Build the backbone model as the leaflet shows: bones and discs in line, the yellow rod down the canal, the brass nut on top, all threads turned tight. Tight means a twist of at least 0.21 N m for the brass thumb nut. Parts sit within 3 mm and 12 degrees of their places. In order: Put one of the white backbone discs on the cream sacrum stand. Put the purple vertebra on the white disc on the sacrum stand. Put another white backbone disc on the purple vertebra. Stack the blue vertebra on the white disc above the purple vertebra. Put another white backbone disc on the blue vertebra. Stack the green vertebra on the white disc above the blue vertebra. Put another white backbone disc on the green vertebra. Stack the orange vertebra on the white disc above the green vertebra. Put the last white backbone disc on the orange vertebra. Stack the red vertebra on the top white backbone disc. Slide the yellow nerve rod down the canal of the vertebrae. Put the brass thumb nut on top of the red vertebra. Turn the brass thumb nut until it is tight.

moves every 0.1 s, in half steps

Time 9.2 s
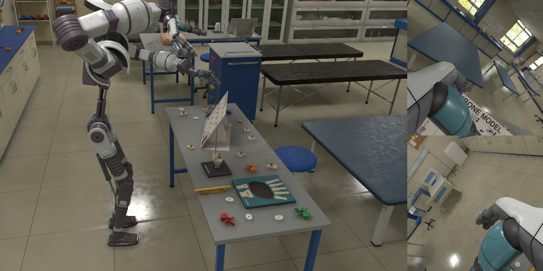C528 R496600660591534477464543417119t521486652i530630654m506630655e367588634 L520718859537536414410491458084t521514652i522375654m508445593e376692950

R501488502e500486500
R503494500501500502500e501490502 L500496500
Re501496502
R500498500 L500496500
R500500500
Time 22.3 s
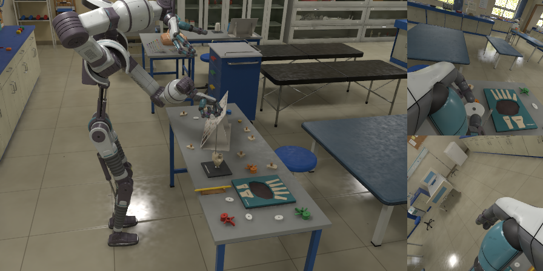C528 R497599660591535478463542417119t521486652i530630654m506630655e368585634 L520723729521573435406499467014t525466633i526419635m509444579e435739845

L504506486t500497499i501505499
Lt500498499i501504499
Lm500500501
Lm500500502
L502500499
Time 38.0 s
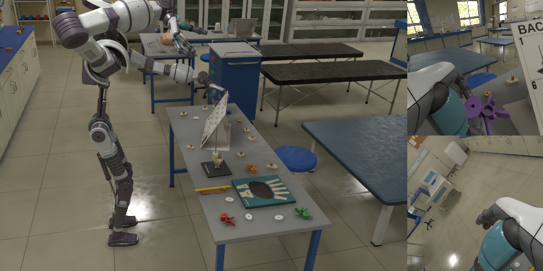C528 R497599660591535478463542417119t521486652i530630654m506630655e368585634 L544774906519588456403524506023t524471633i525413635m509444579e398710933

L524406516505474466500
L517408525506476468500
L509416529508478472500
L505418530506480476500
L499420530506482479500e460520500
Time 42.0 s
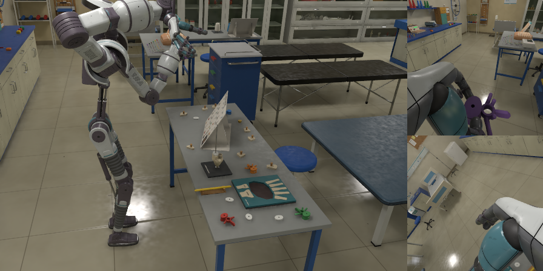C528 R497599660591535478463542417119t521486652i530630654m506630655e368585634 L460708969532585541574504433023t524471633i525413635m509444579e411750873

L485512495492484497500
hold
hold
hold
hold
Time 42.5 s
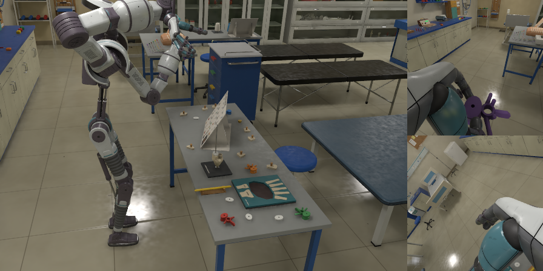C528 R497599660591535478463542417119t521486652i530630654m506630655e368585634 L457710968530586540580500440023t524471633i525413635m509444579e413750872

L500500500498500501500
L500500500 B500499500
B500498500
Lt500494499i501508497 B500496499
B500494499
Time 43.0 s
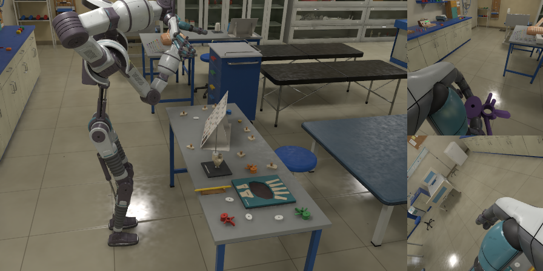C528 R497599659591535478463542417119t521486652i530630654m506630655e368585633 L457711968530587540580500440023t524471633i525413635m509444579e414750871

B501492499
B501490499
B501489498
B500487498
B501486498
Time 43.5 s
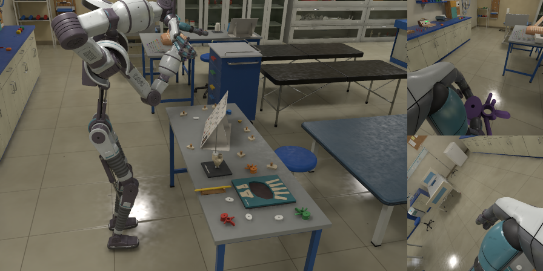C528 R498599654591535477463542417119t521486652i530630654m506630655e368585628 L459711962530587540580500440023t524471633i525413635m509444579e415750866

B501484498
B501482498
B501480497
B501479497
B501478497
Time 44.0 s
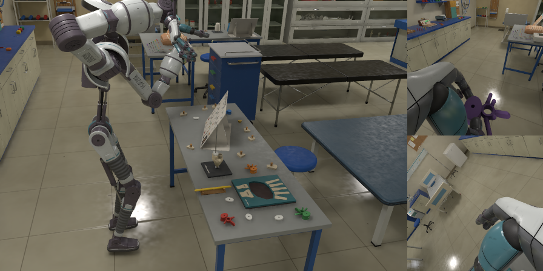C528 R499599644591535476462542418119t521486652i530630654m506630655e369585619 L463711953530587539579500439023t524471633i525413635m509444579e418750857

B501476497
B502474496
B502473496
B502472496
B501470496
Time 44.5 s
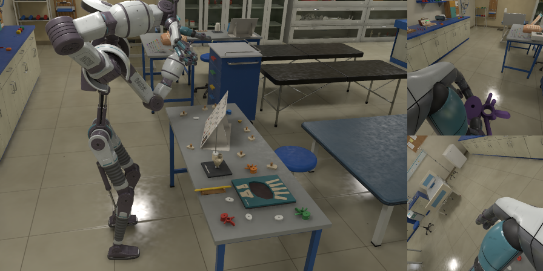C528 R500599629590535475461542418119t521486652i530630654m506630655e370585607 L468711939531587539578500438023t524471633i525413635m509444579e422750844

B501469496
B502468496
B502467495
B502465495
B502464495
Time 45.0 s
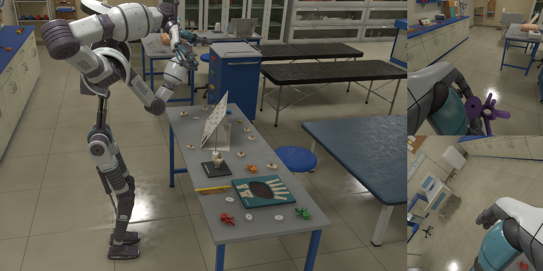C528 R501599614590535474460542419119t521486652i530630654m506630655e371585591 L474711924531587539577500437023t524471633i525413635m509444579e427750827

B502463495
B502462495
B502461495
B502461495
B502460494
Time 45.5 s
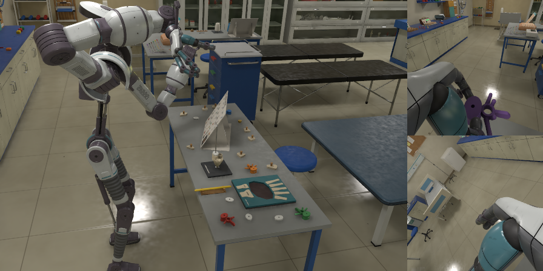C528 R503599591589535472458542420119t521486652i530630654m506630655e372585572 L481711901532587538576500435023t524471633i525413635m509444579e432750807

B502459494
L500500500 B502458494
B502457494
B503457494
B503457494
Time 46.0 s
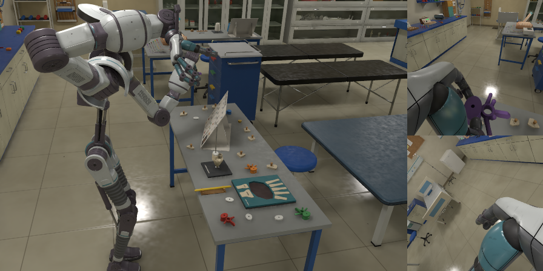C528 R504599567589535470457542421119t521486652i530630654m506630655e373585552 L489711878533587537575500434023t524471633i525413635m509444579e438750786

B502456494
B502455494
B502455494
B503456494
B502455493
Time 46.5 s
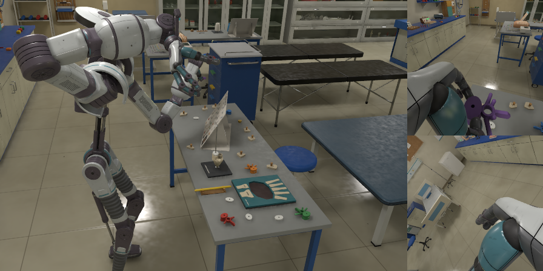C528 R505599543588535468455542421119t521486652i530630654m506630655e373585530 L496710854534587537573500432023t524471633i525413635m509444579e443750763

B502455493
B502455494
B503455494
B503455494
B502455494
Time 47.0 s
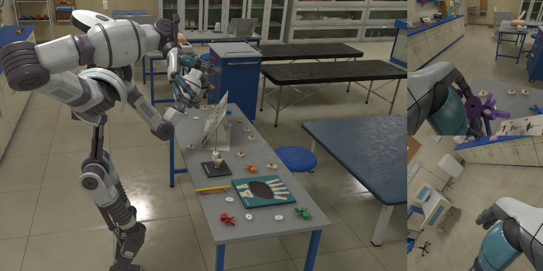C528 R505599521587535467453542422119t521486652i530630654m506630655e373585508 L502711832534587536572500431023t524471633i525413635m509444579e448750739

B502456494
B502456494
B503456494
B502457494
B502457494
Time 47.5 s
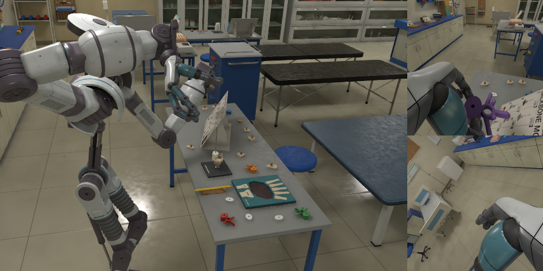C528 R504599494587535465452542423119t521486652i530630654m506630655e372585487 L509711805535587535571500429023t524471633i525413635m509444579e452750716

B502458494
B503458494
B502459494
B502460494
B502461495
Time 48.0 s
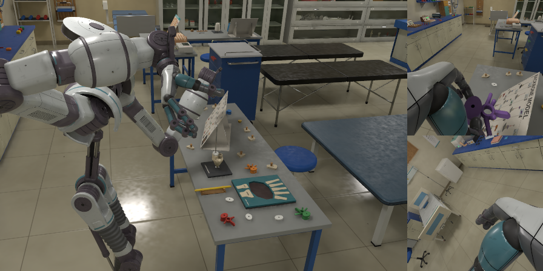C528 R503599471586535463450542425119t521486652i530630654m506630655e371585467 L515711782536587534569500428023t524471633i525413635m509444579e456750694

B502462495
B502463495
B502464495
B502465495
B502466495
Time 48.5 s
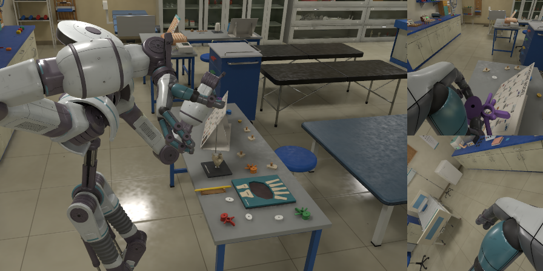C528 R502599452585535462449542425119t521486652i530630654m506630655e370585449 L518711763536587534568500427023t524471633i525413635m509444579e459750674

B502467495
B502468496
B502469496
B501471496
B501472496
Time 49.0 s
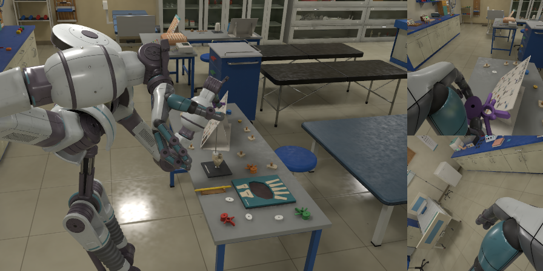C528 R501599433585535460448542426119t521486652i530630654m506630655e369585433 L522711743537587533567500425023t524471633i525413635m509444579e461750658

B501474496
B502475497
B502477497
B501478497
B501480497
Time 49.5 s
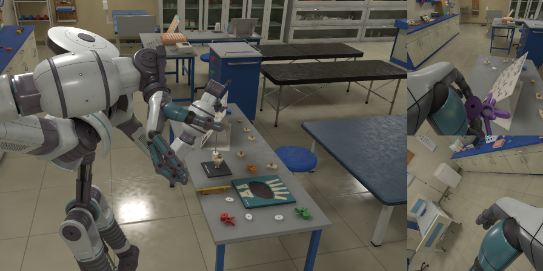C528 R500599419584535459447542427119t521486652i530630654m506630655e368585421 L525711730537587533566500425023t524471633i525413635m509444579e462750645

Lt502493499i501507498 B501481497
B501483498
B501485498
B501487498
B501488498
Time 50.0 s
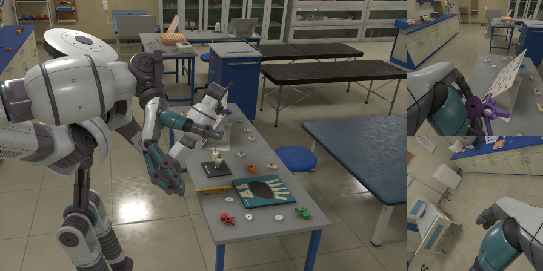C528 R499599410584535459446542427119t521486652i530630654m506630655e367585413 L526710720538587533565500424023t525472634i525413635m509444579e463750636

B500489499
B500491499
B500493499
B501495499
hold
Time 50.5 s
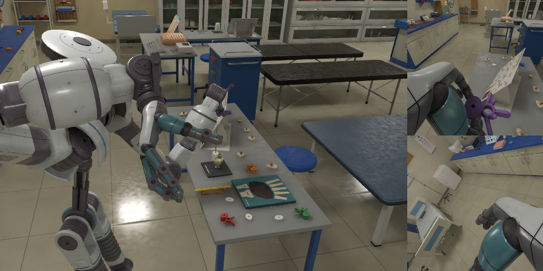C528 R498599406584535458446543427119t521486652i530630654m506630655e366585409 L527710716538587532565500424023t525472634i525413635m509444579e464750631

B500499500
hold
hold
hold
hold
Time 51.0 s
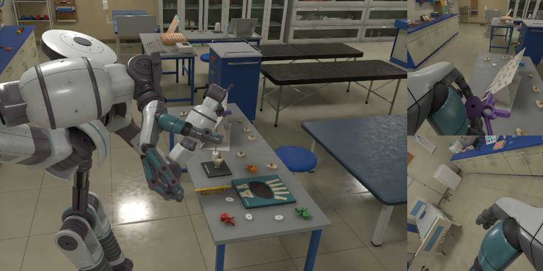C528 R498599406584535458446542427119t521486652i530630654m506630655e366585409 L527711716538587532565500424023t525472634i525413635m509444579e464750631

hold
hold
hold
hold
hold
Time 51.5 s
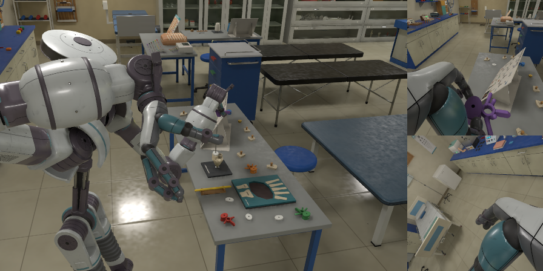C528 R498599406584535458446542427119t521486652i530630654m506630655e366585409 L527711716538587532565500424023t525472634i525413635m509444579e464750631

hold
L500516500
L502534499
L502548499
L503548500
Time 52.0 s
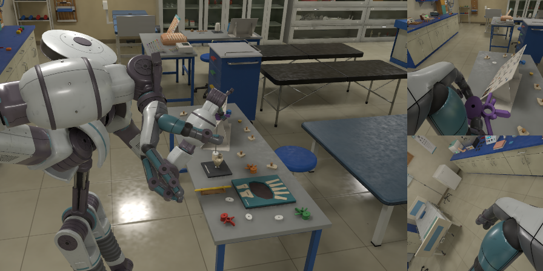C528 R498599406584535458446542427119t521486652i530630654m506630655e366585409 L527717716538587532565500424023t525472634i525413635m509444579e461752629

L504542502502502499500
L505532503
L505516503
Lt500493498
L500502500
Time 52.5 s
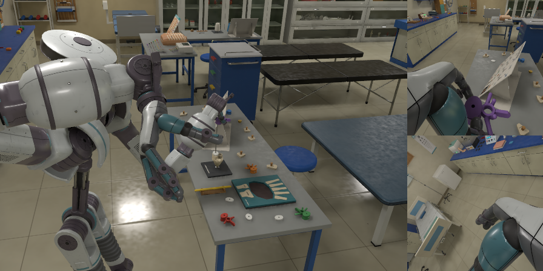C528 R498599406584535458446542427119t521486652i530630654m506630655e366585409 L528723716538586532564500423023t525471634i525413635m509444579e457754626

hold
hold
L482496497e490504506
L465496496e480510504
L448496492e472516501
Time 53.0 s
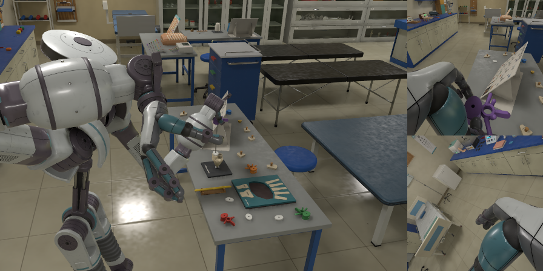C528 R498599406584535458446542427119t521486652i530630654m506630655e366585409 L525723716538586533564500423023t524471634i525413635m509444579e455755627

L442494492e470516497
L445494492e470514497
L452496494e476510497
L462498493498498501500e482508497
L469498495
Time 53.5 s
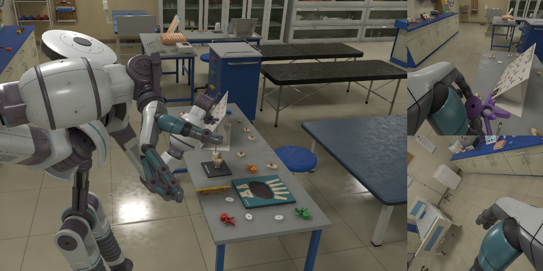C528 R498599406584535458446542427119t521486652i530630654m506630655e366585409 L512722714538586532565500424023t524471634i525413635m509444579e448759626

hold
L494500500
hold
hold
L514500504
L527500506
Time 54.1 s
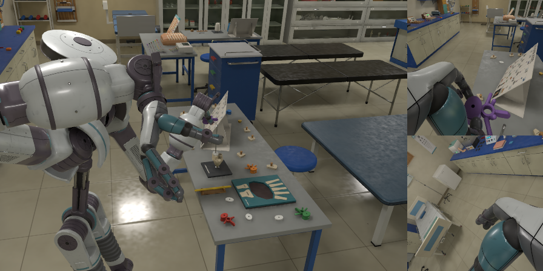C528 R498599406584535458446542427119t521486652i530630654m506630655e366585409 L510721714538587532565500424023t524471634i525413635m509444579e448759626

L542502509
L548504509
L548506509500502500500
L542506509e518490508
L535506507e512492508
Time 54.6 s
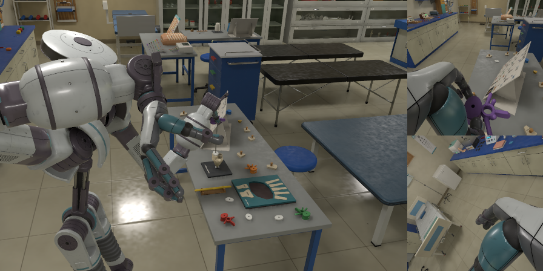C528 R498599406584535458446542427119t521486652i530630654m506630655e366585409 L521722716538587532564500423023t524471634i525413635m509444579e454756627

L529506506
L520508504
L513512502499500498500
L506508500
L503502500
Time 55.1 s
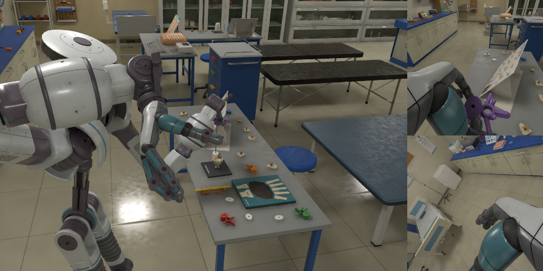C528 R498599406584535458446542427119t521486652i530630654m506630655e366585409 L527725717538587531564499423023t524471634i525413635m509444579e456755627

hold
hold
L500502500
L500506500502502499500
L500510500
L498510501
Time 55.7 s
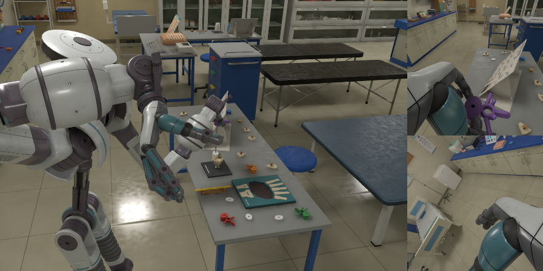C528 R498599406584535458446542427119t521486652i530630654m506630655e366585409 L527726717539586532564499423023t524471634i525413635m509444579e455756626

L500508500
L500510500
L500508500
L500504500
hold
hold
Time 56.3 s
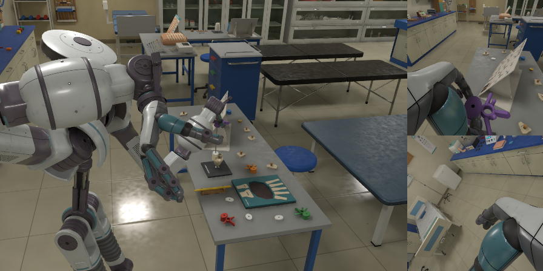C528 R498599406584535458446542427119t521486652i530630654m506630655e366585409 L527728717539586532564499423023t524471634i525413635m509444579e454756625

L500510500501498502500
L499520498
L500532497
L500536500
L500542500e476512494
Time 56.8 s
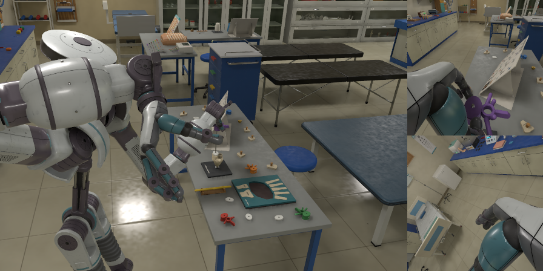C528 R498599406584535458446542427119t521486652i530630654m506630655e366585409 L527734717538587532564500423023t524471634i525413635m509444579e451758623

L500546500
L500548500
L500546500
L500546500
L500548500
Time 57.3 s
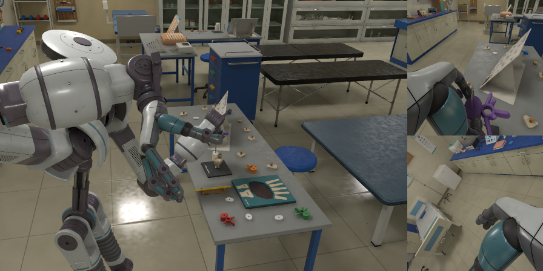C528 R498599406584535458446542427119t521486652i530630654m506630655e366585409 L527745717538586532564500423023t524471634i525413635m509444579e445761621

L500548500e476510494
L500546500
L498546501
L500548500
L499548498e469510511
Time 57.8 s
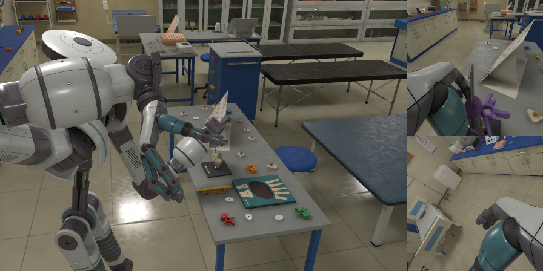C528 R498599406584535458446542427119t521486652i530630654m506630655e366585409 L527758717538587532564500423023t524471633i525413635m509444579e440763618

L499546498e460510530
L498546501e462508530
L501540502e468506528
L500536500e470506526
L499532498e473504526
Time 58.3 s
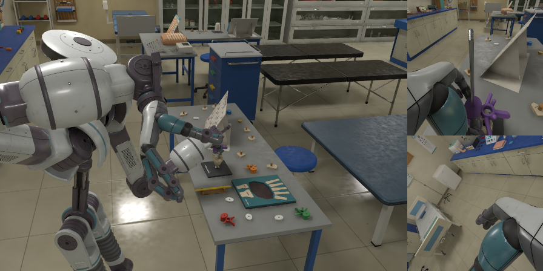C528 R498599406584535458446542427119t521486652i530630654m506630655e366585409 L527769717538586533564501423023t524471633i525413635m509444579e431765625

L500524500e478502524
L500518500e483500523
Le489500515
L500504500
hold
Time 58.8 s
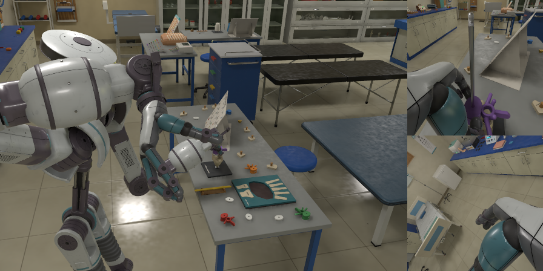C528 R498599406584535458446542427119t521486652i530630654m506630655e366585409 L527772717538586533564501423023t524471633i525413635m509444579e427765629

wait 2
L500500500t500496499i500503499
Lt499500500i500501500
Lt500501500i500499500
hold
Lt500501500i500499500
Lt500502500i500499500
Lt499506502i499495502m500500501
Li499495502m500501506
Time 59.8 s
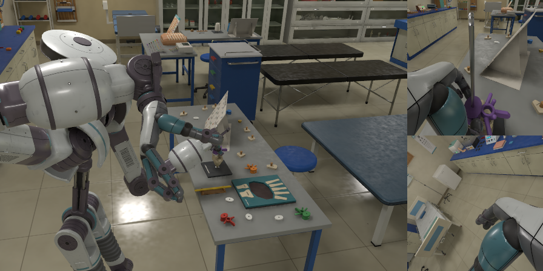C528 R498599406584535458446542427119t521486652i530630654m506630655e366585409 L527772717538586533564500423028t524475634i525409636m509444579e427765629

Lt500503502m500502509
Li500499500m500502509
L499496498500502500500t500499500m500500507e492500509
L496492498500508500500m500500505e480502523
L492484497500512500500e467502532
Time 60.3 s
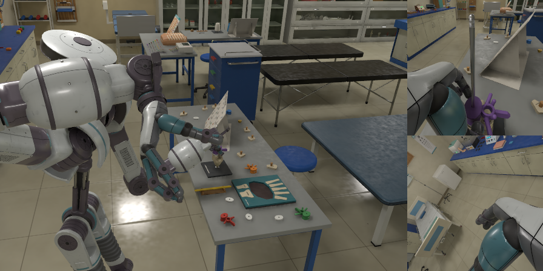C528 R498599406584535458446542427119t521486652i530630654m506630655e366585409 L527771717539586532563501422031t524477636i524406637m509446591e426765631

L489480494500516500500m500500502e461502537
L492480494500512500500e468498530
L495492497498508501500
hold
hold
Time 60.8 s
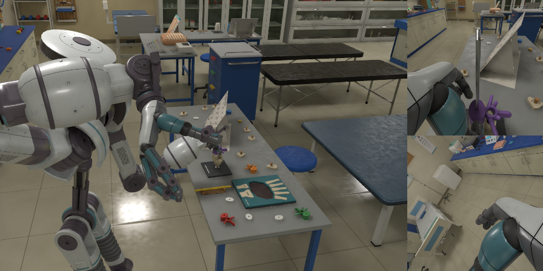C528 R498599406584535458446542427119t521486652i530630654m506630655e366585409 L525768716541587528556501417031t523477636i524406637m509446593e420765636

hold
L487494488
L472488471
L459484450
L462480435502504499500e458512467
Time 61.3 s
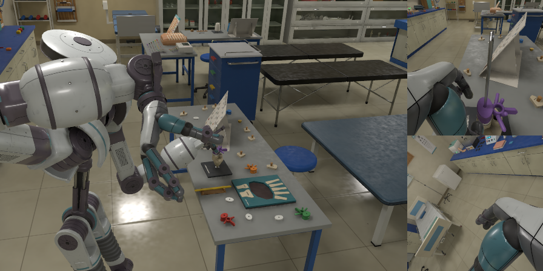C528 R498599406584535458446542427119t521486652i530630654m506630655e366585409 L522766712541587528556500417031t523477636i524406637m509446593e416767633

L480480416502516496500e448510477
L504484404502528493500e431502521
L532490400503536492500e433490566
L552496407503540492500e453488565
L567504412502542490500e481492533
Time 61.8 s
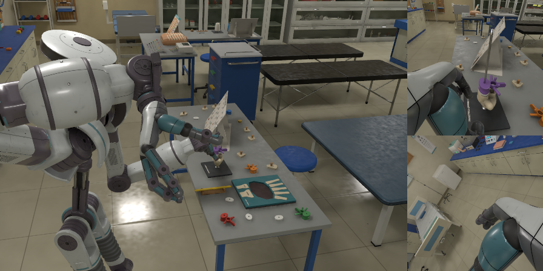C528 R498599406584535458446542427119t521486652i530630654m506630655e366585409 L523762688551583521536501407031t523477635i524406637m509446593e402767639

L575508413499542490500e495498510
L580510415501540489500e504498507
L582510418501540489500e508500503
L583514422501542489500e515502493
L584518426501542489500e517500498
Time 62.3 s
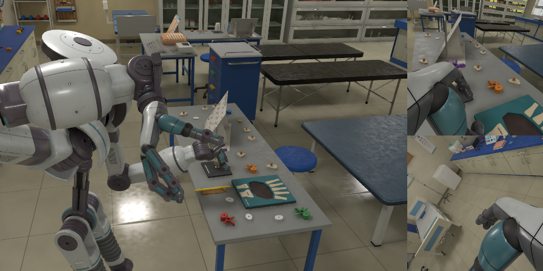C528 R498599405584535458446542428119t521486652i530630654m506630655e366585409 L541764668561579504506501400031t523477635i524406637m509446593e404766639

L586522428501542489500e519496513
L586522428499540490500e522492526
L584526429498542489500e526490530
L583526431496542490500e532488533
L580534433496542493500e536486538
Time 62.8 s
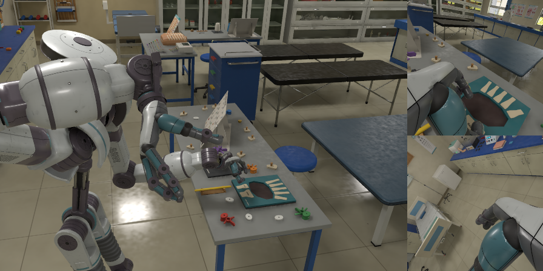C528 R498599406584535458446542427119t521486652i530630654m506630655e366585409 L564771647564574480468502405031t523477635i524406637m509446593e410765644

L582532436496542493500e545482540
L581538438496542493500e550478542
L579542439495542494500e555474545
L578546440495540494500e562470544
L575550443495538497500
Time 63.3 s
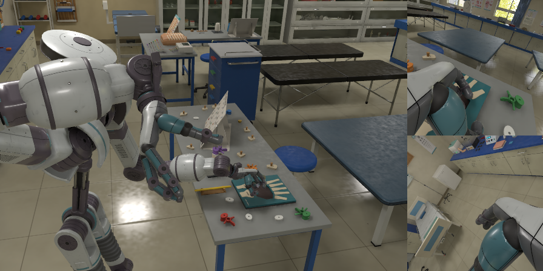C528 R498599406584535458446542427119t521486652i530630654m506630655e366585409 L584780630556571457438501422031t523477635i524406637m509446593e424759654

L566550448495536497500
L557548456496532498500
L545544463497520497500
L538538470499510498500
L527532474
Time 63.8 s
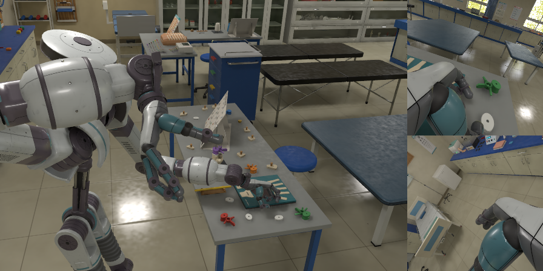C528 R498599406584535458446542427119t521486652i530630654m506630655e366585409 L596792618546569444422500437031t523477635i524406637m509446593e438754657

L523524480
L511514488
L505506496
L501500502500500500500
hold
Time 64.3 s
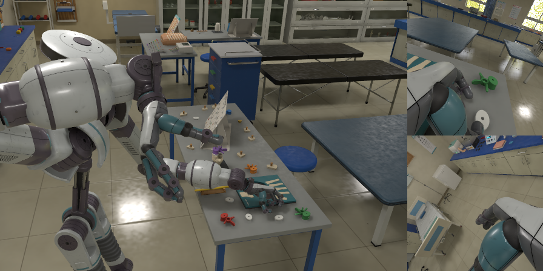C528 R498599406584535458446542427119t521486652i530630654m506630655e366585409 L599795615545569443422500438031t523477635i524406637m509446593e441754654

hold
L505512493
L507522486500498500500
L510530478500496500500
L513528478500496500500
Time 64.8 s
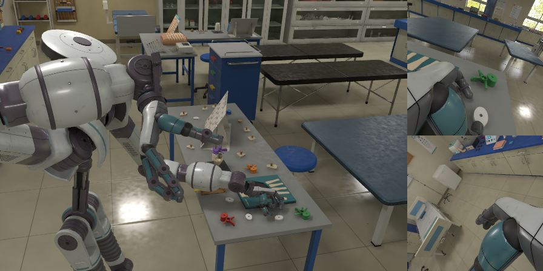C528 R498599406584535458446542427119t521486652i530630654m506630655e366585409 L600799613546569444422500437031t523477635i524406637m509446593e442755650

L513526478500496500500
L511520482500496500500
L508516485500496500500
L509510489
L506506492
